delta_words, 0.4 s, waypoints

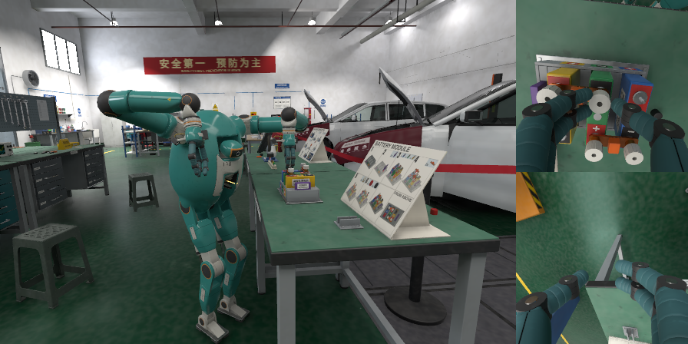R -200 173 920, 13 95 -29, 12 28 95, 31, tips 0 -25 146, 12 24 147, -12 24 147. L 140 230 1323, -1 100 0, -12 0 99, 22, tips 0 20 145, 12 -19 147, -12 -19 147. Base. Camera 378, 0 19 98, 100 3 0

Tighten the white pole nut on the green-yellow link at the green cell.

R right 0 close 1t500500500i500500500m500501500 L left 1 near 1 tipaway 1 ccw 54 open 3t500501500i500499500m500499500 B500500500
